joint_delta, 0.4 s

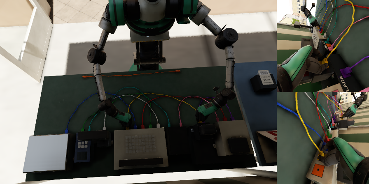R joints 48 33 -38 63 88 -53 -108, 654 -202 45, 63 5 -78, -5 100 3, 4, tips 17 34 123, 15 61 126, 7 45 63, -10 43 56, -22 42 51. L joints 79 47 -81 62 126 -48 -111, 663 246 130, 60 -6 -80, 6 100 -3, 4, tips 18 -34 124, 16 -62 126, 7 -44 63, -10 -43 56, -22 -42 51. Torso joints 290. Base. Camera 841 -124 1099, -37 1 -93, 7 100 -2

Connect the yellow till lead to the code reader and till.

R506500488487515524479496t502527488i506470486m500500500r500500500l501500500 L491499509496498520487497t501471487i506533484m500500500r500500500l500500500 B500500500
